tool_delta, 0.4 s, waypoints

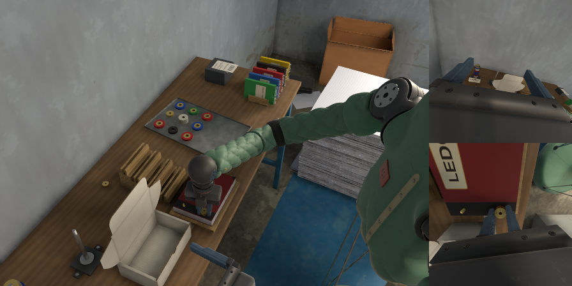R -43 1052 770, 0 100 1, 98 0 -21, 23. L -68 610 307, -85 7 53, 52 -12 85, 110. Base. Camera 1116, -1 69 72, 100 1 0

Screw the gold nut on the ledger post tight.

R500500500500500486510 L500501500500500500500 B500500500
